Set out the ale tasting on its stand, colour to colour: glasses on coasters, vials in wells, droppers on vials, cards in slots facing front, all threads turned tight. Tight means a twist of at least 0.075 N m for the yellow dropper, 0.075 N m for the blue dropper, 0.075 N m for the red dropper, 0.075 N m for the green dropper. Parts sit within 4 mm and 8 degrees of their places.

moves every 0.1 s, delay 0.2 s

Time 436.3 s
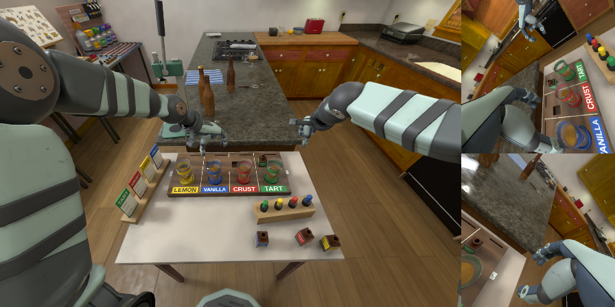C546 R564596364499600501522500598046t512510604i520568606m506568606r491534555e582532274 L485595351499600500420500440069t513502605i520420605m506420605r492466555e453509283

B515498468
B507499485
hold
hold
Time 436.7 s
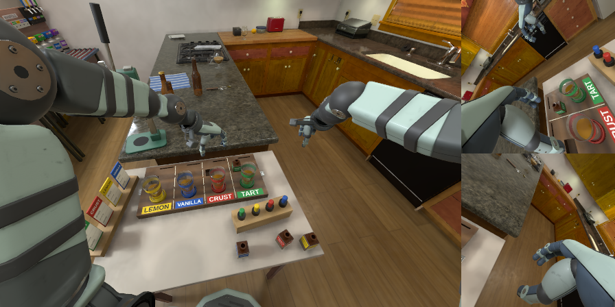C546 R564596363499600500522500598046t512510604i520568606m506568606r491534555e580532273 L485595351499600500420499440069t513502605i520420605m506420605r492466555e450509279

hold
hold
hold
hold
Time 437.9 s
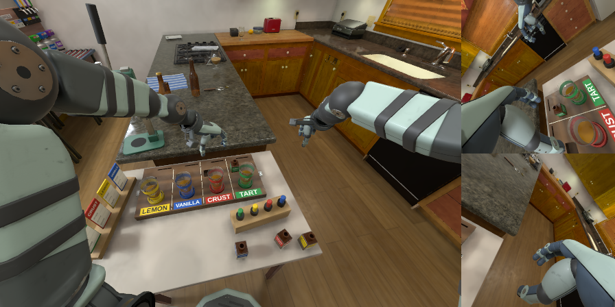C546 R564595364499600501522499598046t512510604i520568606m506568606r491534555e580532275 L485595351499600500419500442068t513501605i520420605m506421605r492466555e451510281

L512517465500531500500t499496500i500505500m500505500
L513518464500532500500t500499500i500502500m500501500
L513519465500533500500t500492500i500504500m500503500r500500499
L512519464499533500500t500499500i500501500r500501500
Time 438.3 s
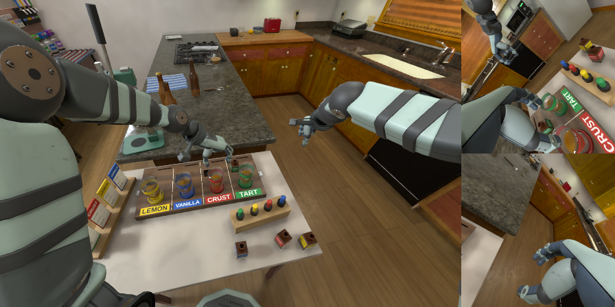C546 R564595364499600501522499598046t512510604i520568606m506568606r491534555e581532275 L489602340499600500403499474055t513495605i520428605m505427605r492466555e451511284

L512519464499533500500t500498500i500503500
L513518464500533500500t500501500i500499500r500500501
L513518464500533500500
L513518464500533500500i500499500
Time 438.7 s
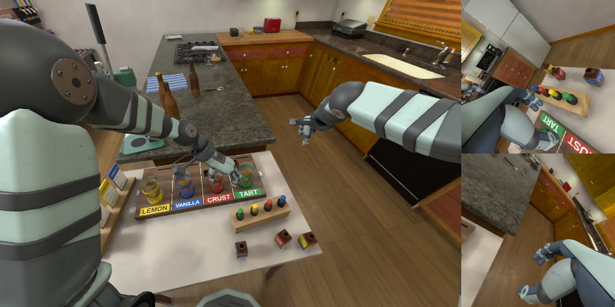C546 R564595364499600501522499598046t512510604i520568606m506568606r491534555e580532275 L495610325499600500402499522049t513491605i520430605m505429605r492467555e455515288

L512519464500533500500
L512519464500533500500
L512520464500533500500
L513520465500533500500e526513501
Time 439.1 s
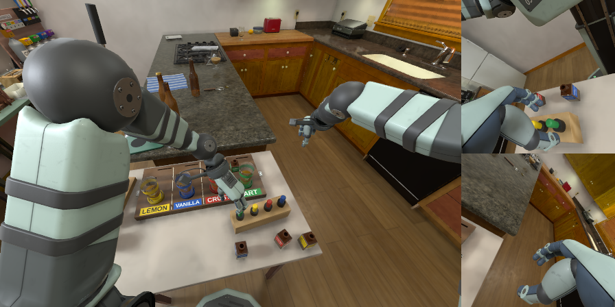C546 R564595364499600501522499598046t512510604i520568606m506568606r491534555e580532275 L500619309499600501428499569049t513491605i520430605m505430605r492466556e469520291

L512520466500532500500e518512503
L511519468500530500500e514511504
L507518475500522500500e512511505
L504515485500513499500e507511506
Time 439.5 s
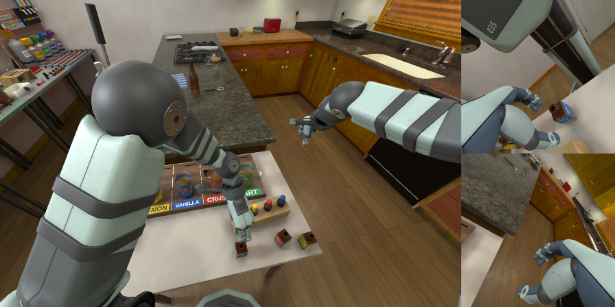C546 R564595364499600501522499598046t512510604i520568606m506568606r491534555e580532275 L505626297499600501462499593049t513491605i520430605m505430605r492466556e476523291

L501509493500506500500e503508505
L500503498500502500500
hold
hold
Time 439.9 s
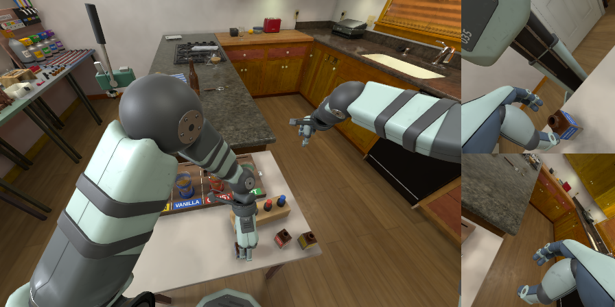C546 R564595364499600501522499598046t512510604i520568606m506568606r491534555e580532275 L508633290499600500485500599049t513491605i520430605m505430605r492466556e480526292

hold
hold
hold
L498500499
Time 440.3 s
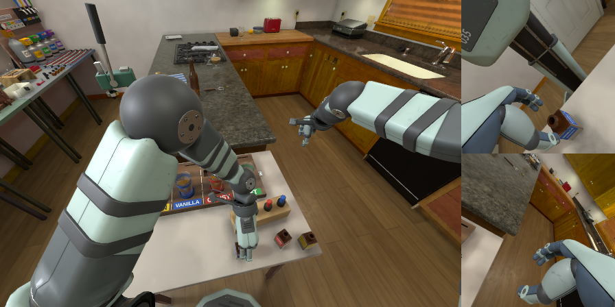C546 R564595364499600501522499598046t512510604i520568606m506568606r491534555e580532275 L508633290499600500485500599049t513491605i520430605m505430605r492466556e480526292

hold
hold
hold
L500506499e499505507
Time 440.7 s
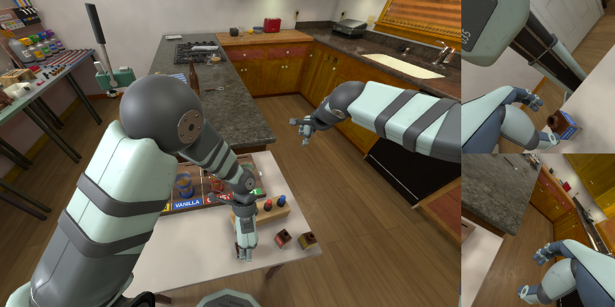C546 R564595364499600501522499598046t512510604i520568606m506568606r491534555e580532275 L507633290499600500485500599049t513491605i520430605m505430605r492466556e480526292

L500513500e497510513
L499520500e497516517
L499524499t500499500i500502500m500502500e498519517
L499521499t500496500i500506500m500505500e501518513
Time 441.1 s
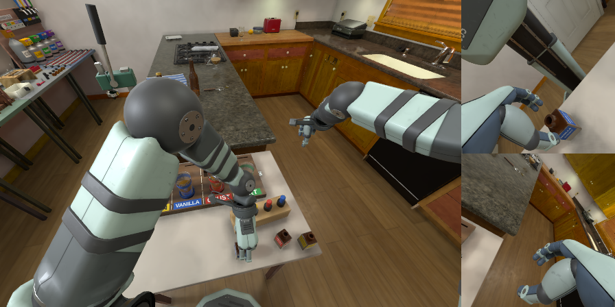C546 R564596364499600501522499598046t512510604i520568606m506568606r491534555e580532275 L508636290499600500485500599049t513491605i520430605m505430605r492466556e479529294

L499515499t500492500i500509500m500509500e503513508
L499507499t500489500i500510500m500510500e502507504
L499502498t500496500i500505500m500505500
Lt500500499
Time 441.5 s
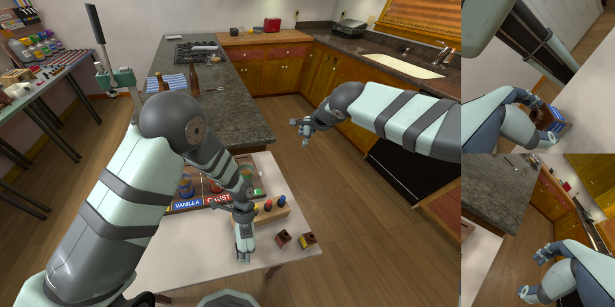C546 R564596364499600501522500598046t512510604i520568606m506568606r491534555e580532275 L508644290500600500484500599041t513488605i520434605m505434605r492466556e479535299

Lt501492498i499503499m500503498r500500499
Lt501483496i499506498m500507497r500500497
Lt502477495i499509498m499509497
L500498499t501479495
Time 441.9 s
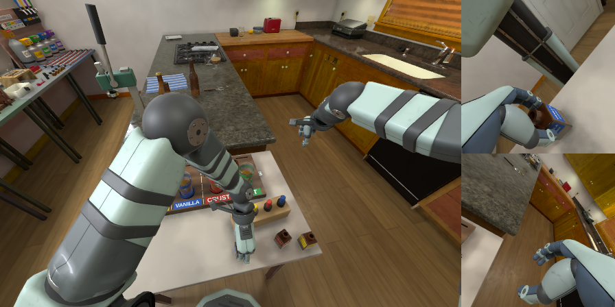C546 R564596364499600501522499598046t512510604i520568606m506568606r491534555e580532275 L507645290500600500484500599033t513485604i520439605m505439605r492466555e480535300

L500489499t501479495i499510498m499510497r500500498
L499477500i499511498m500511497r500500498
L496462503500498500500r500500498
L492451508500495500500r500500498
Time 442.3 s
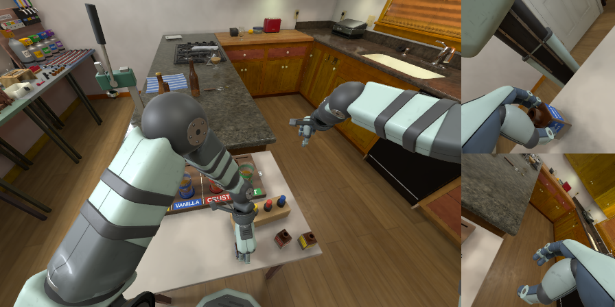C546 R564596364499600501522500598046t512510604i520568606m506568606r491534555e580532275 L508642290499600500485500599031t513483604i520439605m505439605r492466552e478532298

L484451516500489500500
L476457525500484500500r500500498
L468470534500479500500
L464481540500475500500r500499498
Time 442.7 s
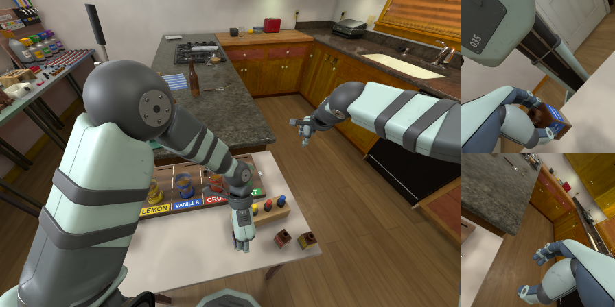C546 R564596364499600501522499598046t512510604i520568606m506568606r491534555e580532275 L503624295499600500474499596031t512483604i520439605m505439605r492466550e463520293

L462487542500473500500
L462488541500473500500
L463488541500474500500
L463488541500474500500r500499499
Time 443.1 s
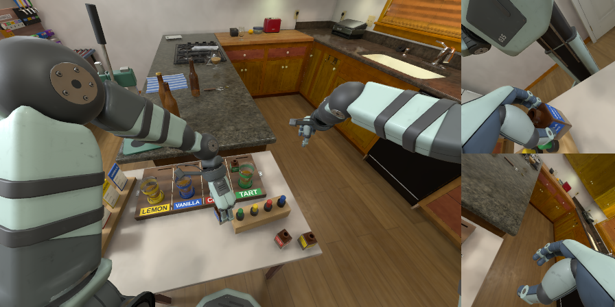C546 R564596364499600501522500598046t512510604i520568606m506568606r491534555e581532275 L489616311500600500441500581031t512483604i520439605m505439605r492465548e444518293

L463488541500473500500
L463487541500473501500
L463487542500474501500
L463487542500474500500
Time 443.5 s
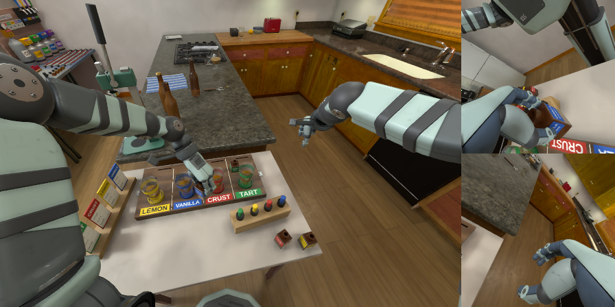C546 R564596364499600501522499598046t512510604i520568606m506568606r491534555e581532275 L473611329500600500415500553031t512483604i520439605m505439605r492464547e429521292

L463488541500473500500
L464490540500473500500
L465498539501474500500
L467510537501477500500
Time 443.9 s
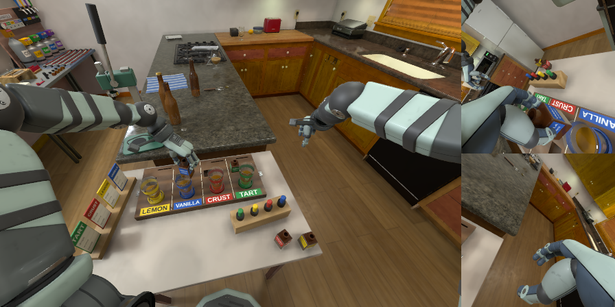C546 R564596364499600501522499598046t512510604i520568606m506568606r491534555e581532275 L459606345500600499402500522031t512483604i520439605m505439605r492464547e420525292

L475529528500482501500
L484545518500488500500
L493553509501493500500
L497552504e498532518
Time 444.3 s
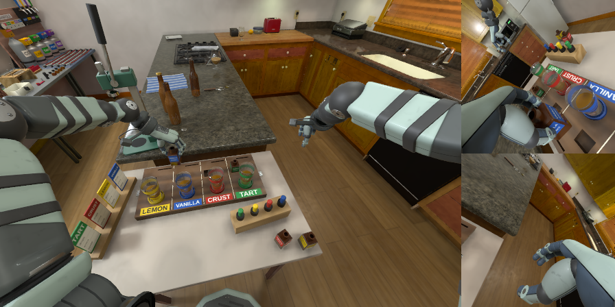C546 R564595364500600501522499598046t512510604i520568606m506568606r491534555e581532275 L445613361500600499401500487031t512483604i520439605m505439605r492464547e414536298

L499542500501499501500
L500530498
L501515498
L502506498
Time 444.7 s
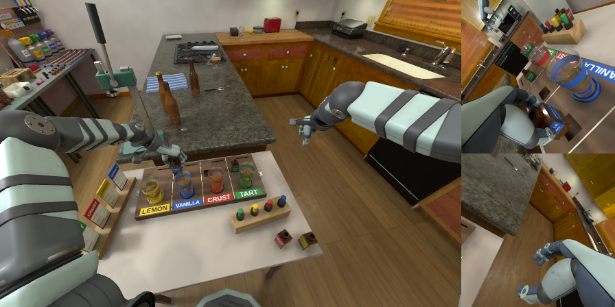C546 R564595364500600501522499598046t512510604i520568606m506568606r491534555e581532274 L444633363500600500402500482031t512483604i520439605m505439605r492464547e414546303

hold
hold
hold
hold
